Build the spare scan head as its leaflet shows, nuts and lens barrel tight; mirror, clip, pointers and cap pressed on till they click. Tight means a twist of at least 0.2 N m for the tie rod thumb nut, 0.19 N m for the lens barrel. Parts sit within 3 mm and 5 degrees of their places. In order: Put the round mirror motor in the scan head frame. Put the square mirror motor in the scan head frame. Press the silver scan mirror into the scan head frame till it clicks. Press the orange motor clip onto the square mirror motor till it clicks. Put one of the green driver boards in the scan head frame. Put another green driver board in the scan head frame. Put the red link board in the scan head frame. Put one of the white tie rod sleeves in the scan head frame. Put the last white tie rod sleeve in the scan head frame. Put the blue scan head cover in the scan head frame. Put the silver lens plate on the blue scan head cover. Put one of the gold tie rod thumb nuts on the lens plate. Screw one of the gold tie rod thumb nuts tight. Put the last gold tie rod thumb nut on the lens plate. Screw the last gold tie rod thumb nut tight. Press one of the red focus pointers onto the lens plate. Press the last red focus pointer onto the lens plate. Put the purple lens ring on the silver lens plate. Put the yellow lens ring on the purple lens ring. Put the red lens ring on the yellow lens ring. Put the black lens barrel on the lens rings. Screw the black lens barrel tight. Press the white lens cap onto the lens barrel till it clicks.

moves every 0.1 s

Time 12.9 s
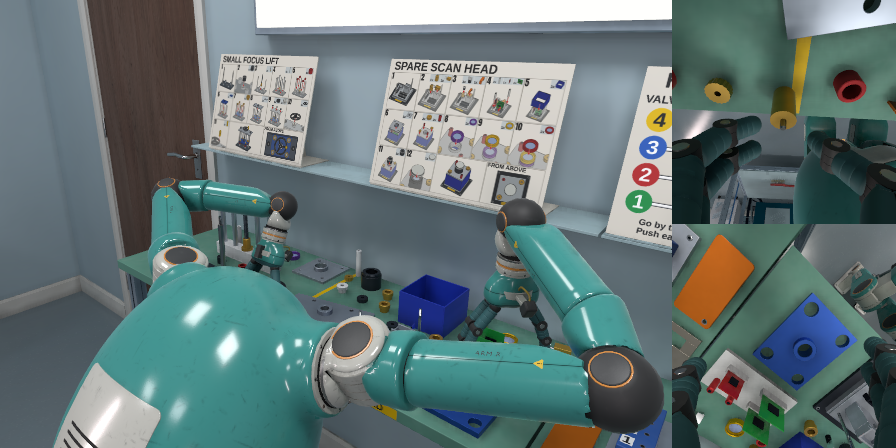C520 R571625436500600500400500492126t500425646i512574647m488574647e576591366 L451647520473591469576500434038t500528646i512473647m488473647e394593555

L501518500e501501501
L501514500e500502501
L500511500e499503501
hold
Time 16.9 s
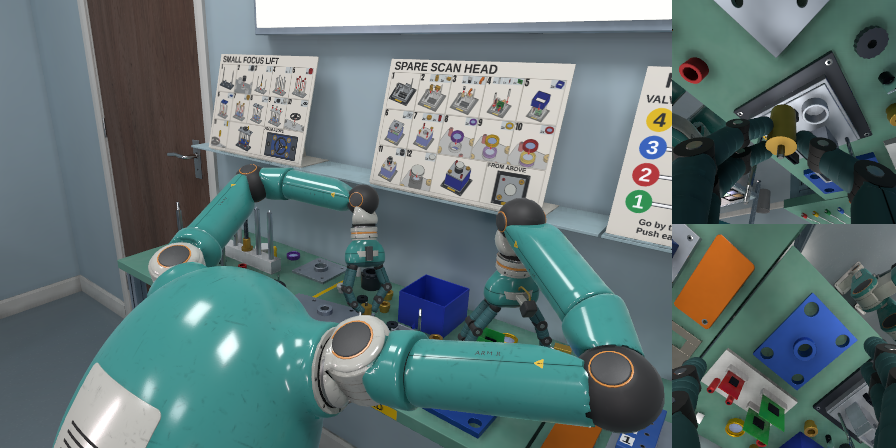C520 R571625436500600500400500492126t500425646i512574647m488574647e576591366 L519637495506593463597503522016t500517645i512483647m488484646e449582550

L525509492501489499500
L513515496500494499500
L505512498
hold
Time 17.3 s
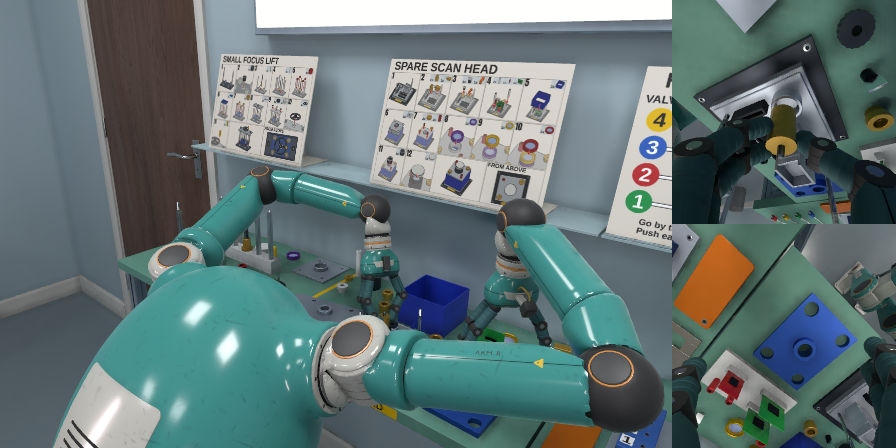C520 R571625436500600500400500492126t500425646i512574647m488574647e576591366 L526641493510593464595502533016t500517645i512483647m488484646e455583548

hold
hold
L500500501
L501501501501500500500
L501503502
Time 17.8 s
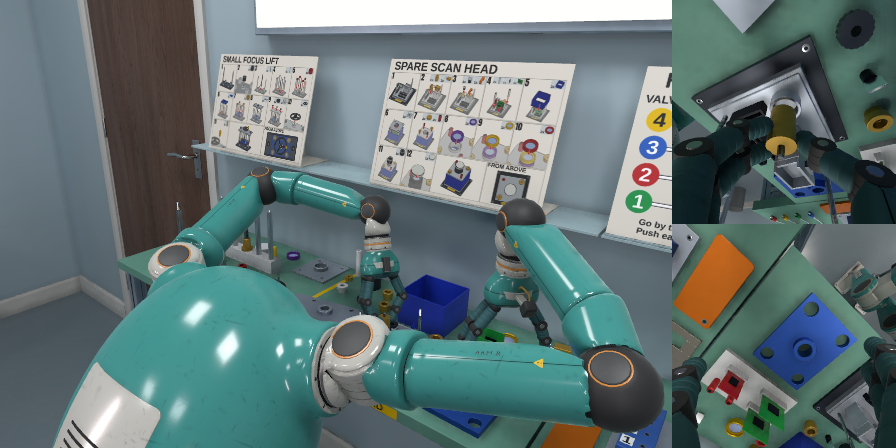C520 R571625436500600500400500492126t500425646i512574647m488574647e576591366 L526642493511593464595502533016t500517645i512483647m488484646e455584548

L501504501501500500500
L500505501
L500505500
L500506500
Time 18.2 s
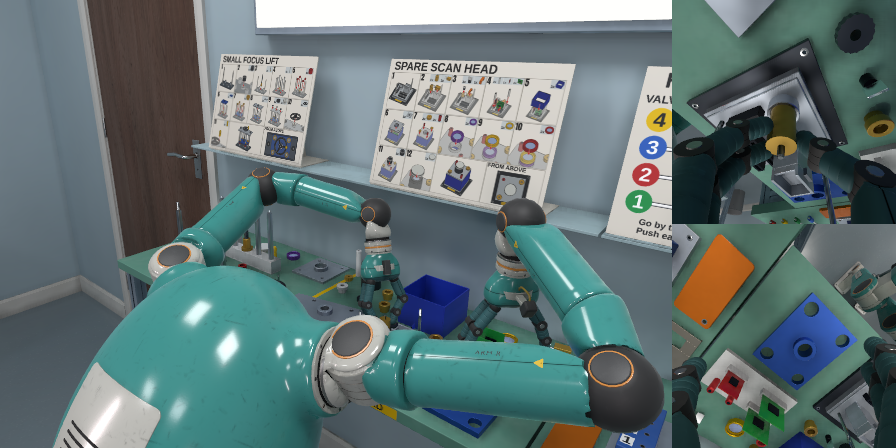C520 R571625436500600500400500492126t500425646i512574647m488574647e576591366 L526644493511593465595501533016t500517645i512483647m488484646e455584548

L500506501
L500505500
L500505500
L500505500
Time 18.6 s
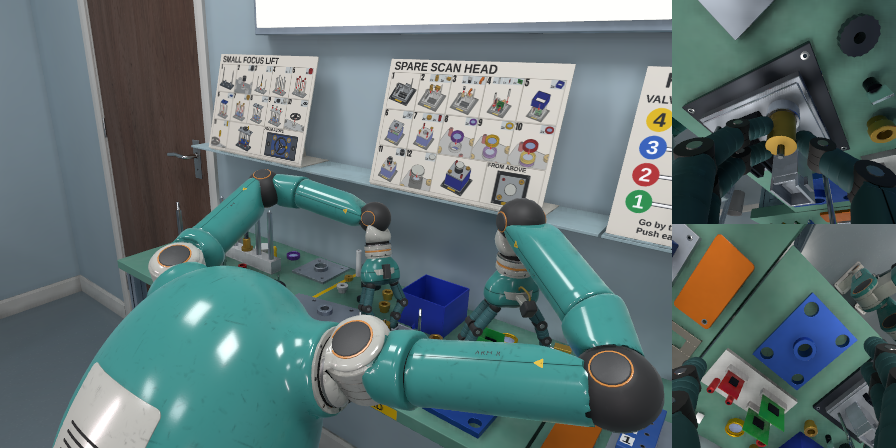C520 R571625436500600500400500492126t500425646i512574647m488574647e576591366 L526646493511593466595501533016t500517645i512483647m488484646e455585549

hold
hold
R500506506501495500500t500504500i500496500m500496500 L500501501t500491497i500508497m500507498
R500512512501488499500t500512500i500488500m500488500 Lt500497499i500503499m500502499
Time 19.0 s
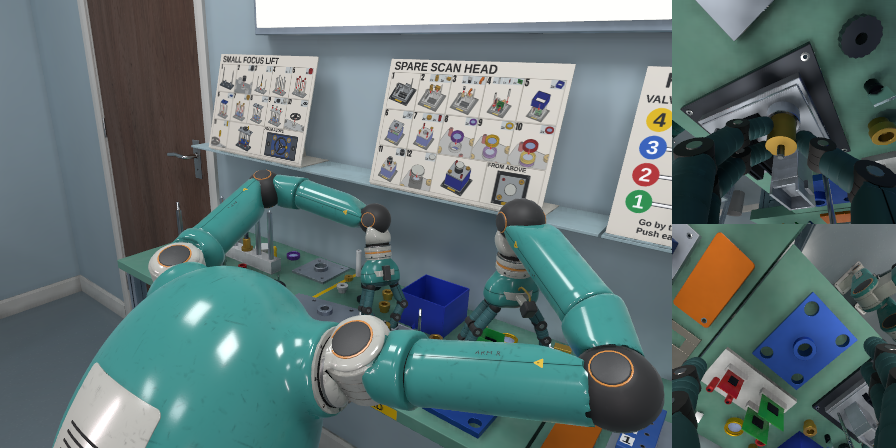C520 R571626437500600500401500489126t500426646i512573647m488573647e576591366 L526647493511593466595501533016t500517645i512483646m488484646e455586549

R502515518499482498500 Lt500501500i500499500m500499500
R506514521497478497500t500510499i500490499m500490499 L500498500t500502500i500498500m500498500
R512509522494477495500t500507499i500489499m500489499 L500488500t500503500i500497500m500497500
R516503522491478492500t500506500i500489500m500489500 L498477501t500503500i500496500m500497500
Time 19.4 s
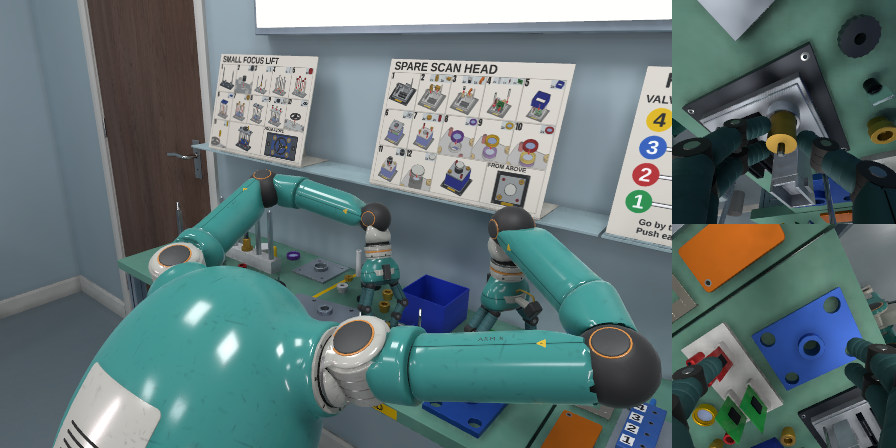C520 R574631445505600496408503460101t500440645i512558647m488558647e580588374 L526645493511593466594501533021t500519645i512481647m488481647e455585549

R519498521489478490500t500506500i500488500m500488500 L489473506502501500500i500497500m500497500
R520497520489479488500t500506500i500487500m500487500 L477476512505503501500t500502500
R522497520490479487500t500508500i500488500m500488500 L462481519507505502500e468483505
R524499522490480486500t500508500i500488500m500488500 L451485524508507503500t500501500e459485507
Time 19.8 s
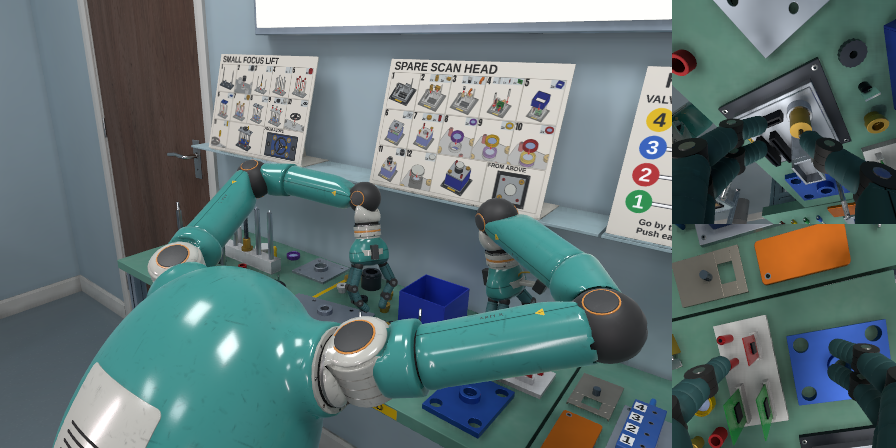C520 R584631454523596485427507432079t500447645i512543646m488543646e584584390 L517635499509595471596500529027t500522645i512478647m488479647e446579550

R526503526491481486500t500509500i500488500m500488500 L447487527509507503500t500501500e454490508
R527508529493482487500t500509500i500488500m500488500 L446488528509507503500e453493506
R525510526495487490500t500509500i500490500m500490500 L447488528510507503500e451494504
R519510520497492492500t500510500i500495500m500495500 L447488527510507502500e451497501
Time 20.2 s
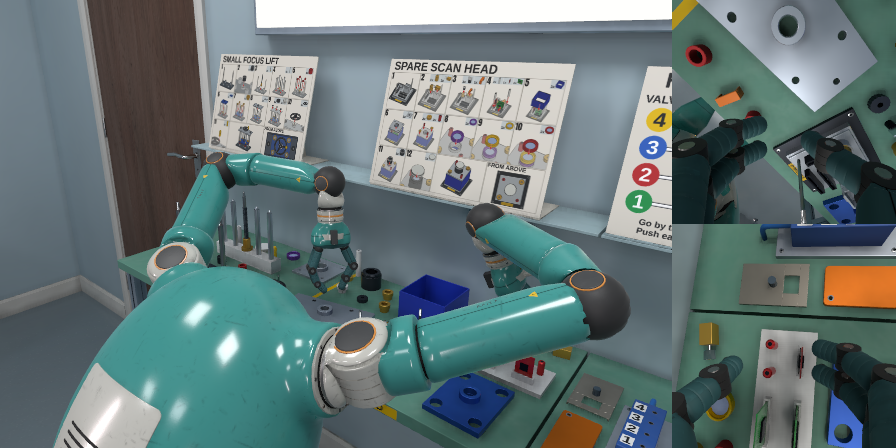C520 R595633465544588483448509415055t500458646i512530647m488530647e586584402 L494630511503599484598500519028t500523645i512478647m488478647e426575553

R510506511t500512500i500496500m500496500 L448488527510507502500e450500499
R503502504t500512500i500498500m500498500 L450489526509507502500e451503497
Rt500502499i500496499m500496499 L458490521508506502500e460503495
Rt500508498i500491498m500491498 L468493516506505501500
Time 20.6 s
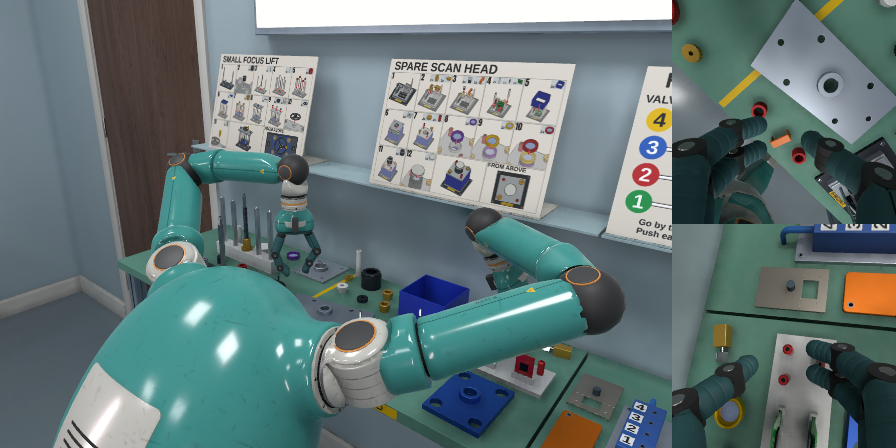C520 R598634468548586483451510414039t500470646i512526647m488526647e586584404 L475626521501600496599499511028t500523645i512478647m488478647e405576552

Rt500502500i500499500m500499500 L483496509503503501500
Rt500509499i500497500m500497500
R500500500500499500500t500500501i500505501m500505501
hold
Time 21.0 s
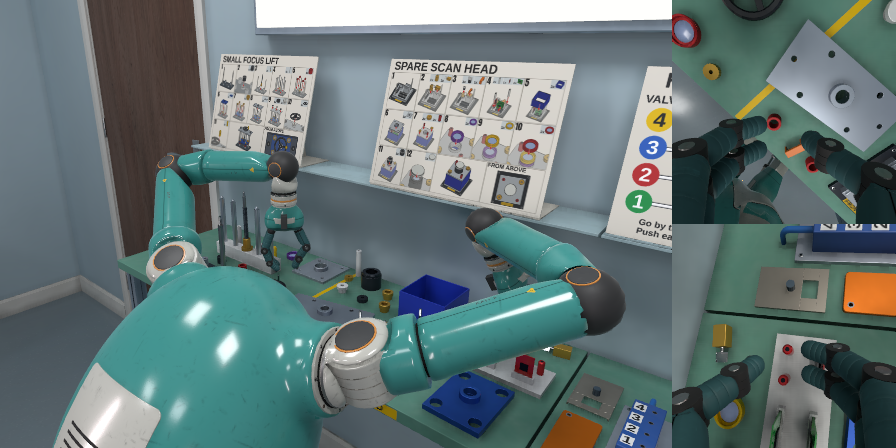C520 R598635468548586484451510413030t500476645i512522646m488522646e586584404 L469624524500600500600500507028t500523645i512478647m488478647e400577551

R500500500500500500500
R501501501
R507507508499499498500
R512512515499497497500
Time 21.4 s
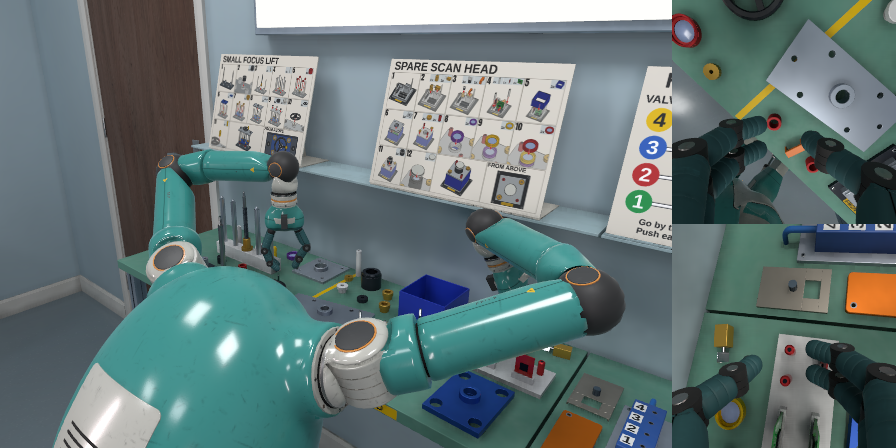C520 R599635468548586484451511413036t500473645i512526646m488526646e586585405 L469624524500600500600500508028t500523645i512478647m488478647e401577551

R514514518499498497500
R514514517499499497500
R514514517
R514514517500499498500
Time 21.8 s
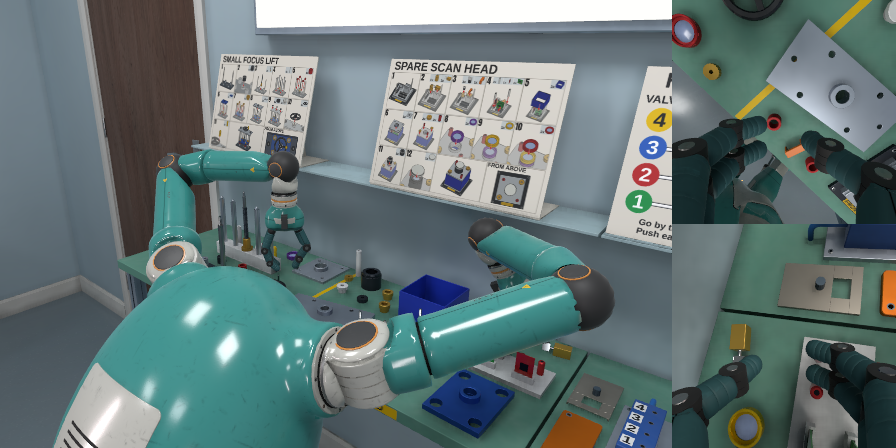C520 R605641475552584483454511412036t500473645i512526646m488526646e587588413 L469624524500600500600500508028t500523645i512478647m488478647e401577551

R515514518500499498500
R515514519500499498500
R514513517499499498500
R513513516499499498500
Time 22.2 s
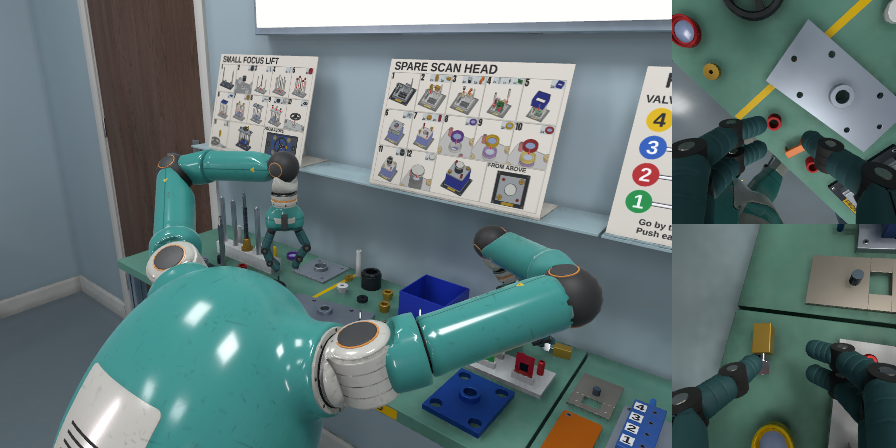C520 R612648484554582483455511411036t500473645i512526646m488526646e587591420 L469624524500600500600500508028t500523645i512478647m488478647e401577551

R512512515500499498500
R511511514
R507507509500499499500
hold
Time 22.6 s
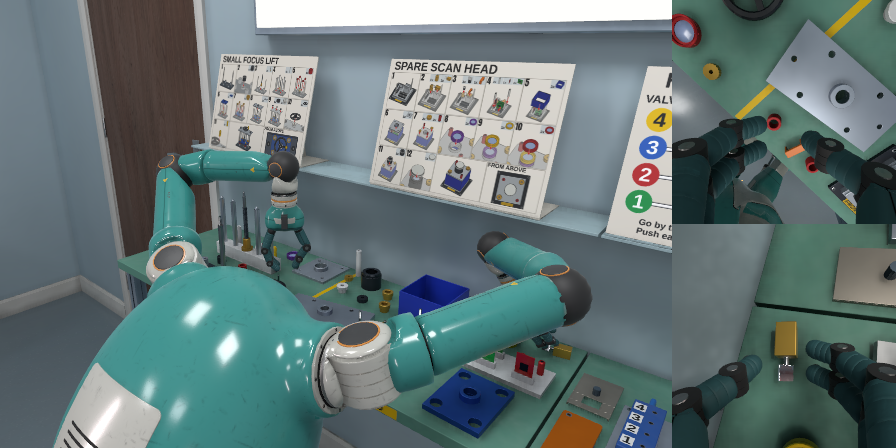C520 R617652490556581483456511411036t500473645i512526646m488526646e586594426 L469624524500600500600500508028t500523645i512478647m488478647e401577551

R500500500
hold
R501500499501500501500
R505503497504500507500
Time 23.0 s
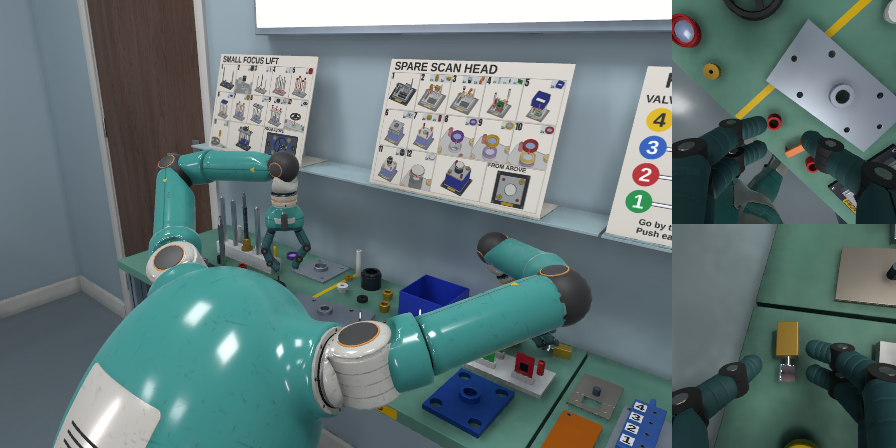C520 R617652490556581484457512411036t500473645i512526646m488526646e586594425 L469624524500600500600500508028t500523645i512478647m488478647e401577551

R508505495507500513500
R511507493509500517500 L500500500
R512507493511500518500
R512507493511500518500
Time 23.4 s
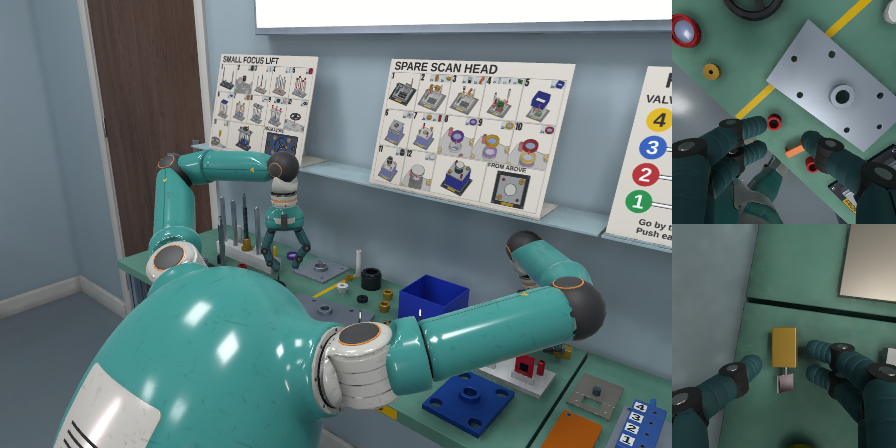C520 R620655487536593495454513412036t500473645i512526646m488526646e588595417 L469624525500600500600500508028t500523645i512478647m488478647e400577551

R510506494509500515500
R506503496505500509500
R502501499
hold
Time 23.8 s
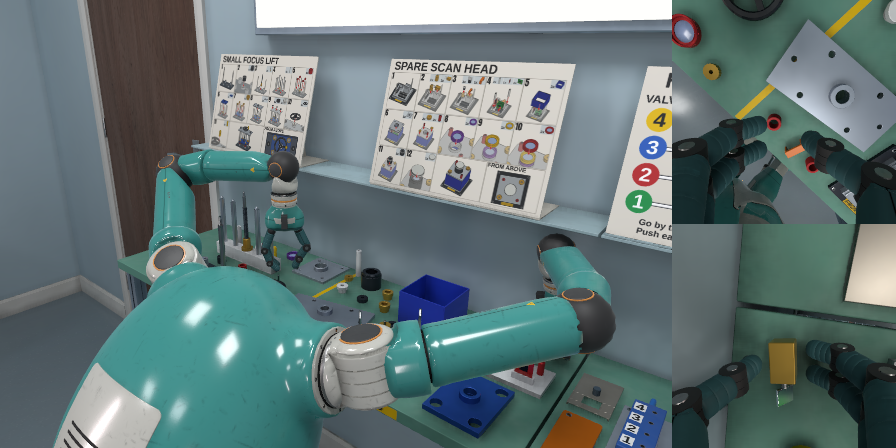C520 R623657486522598503451514414036t500473645i512526646m488526646e589597412 L469624525500600500600500508028t500523645i512478647m488478647e400577551

hold
Rt500504500i500496500m500496500
Rt500505500
Ri500496500m500496500
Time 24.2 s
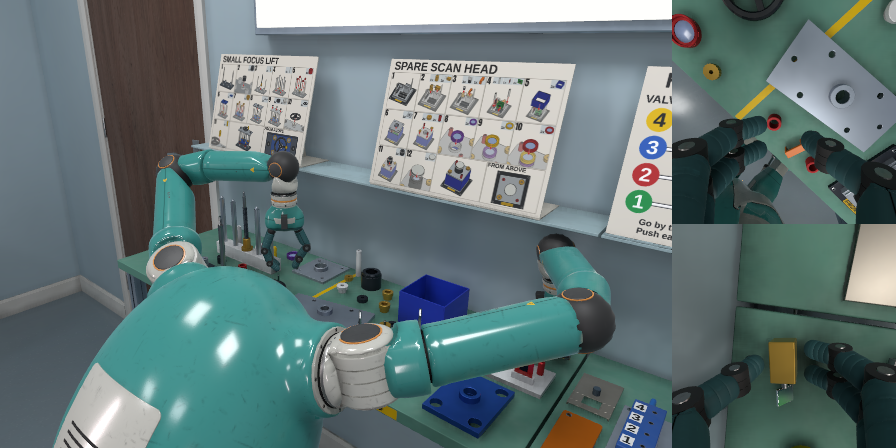C520 R623657486522598503451514414031t500476645i512524646m488524646e589597412 L469624525500600500600500508028t500523645i512478647m488478647e400577551

Rt500505500i500496500m500496500
Rt500505500i500496500m500496500
Rt500505500i500496500m500496500
Rt500499500i500496500m500496500
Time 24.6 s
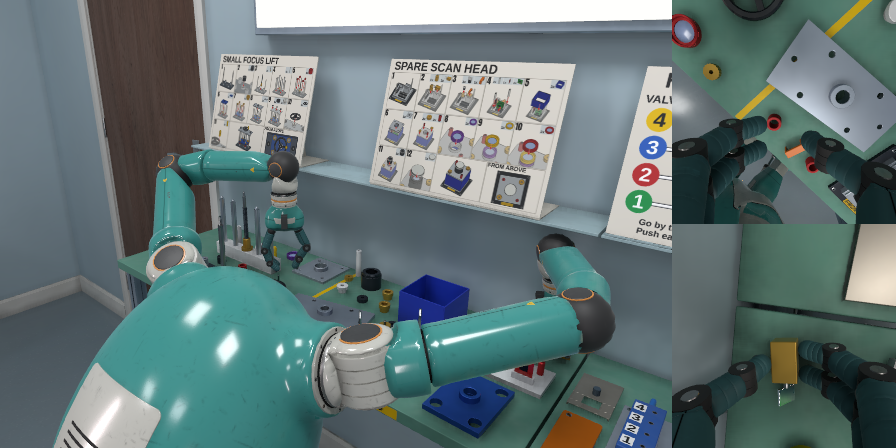C520 R623657486522598503451514414021t500481645i512519646m488519646e589597412 L469624525500600500600500508028t500523645i512478647m488478647e400577551

Rt500498500i500496500m500496500
Rt500503499i500499500m500499500
Rt500509497i500496498m500496498
Rt500514495i500493497m500493497
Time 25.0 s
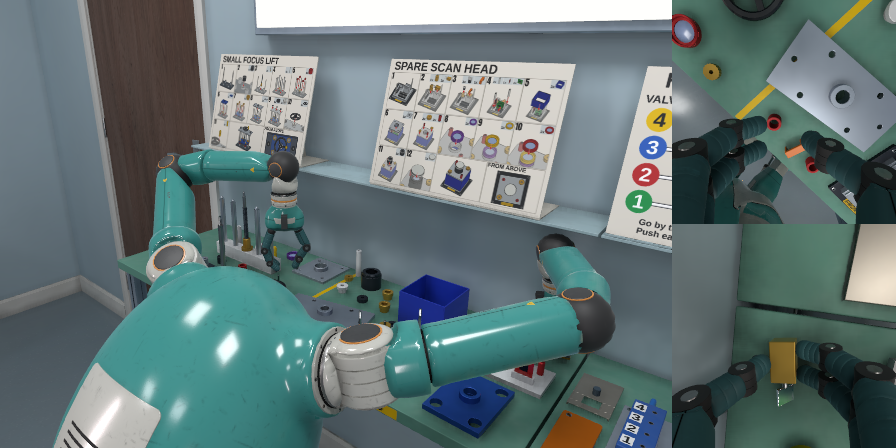C520 R623657486522598503452514414019t500481645i512517646m488518646e589597412 L469624525500600500600500508028t500523645i512478647m488478647e400577551

Rt500513495i500491496m500491496
Rt500512496i500491497
Rm500491497
hold
hold
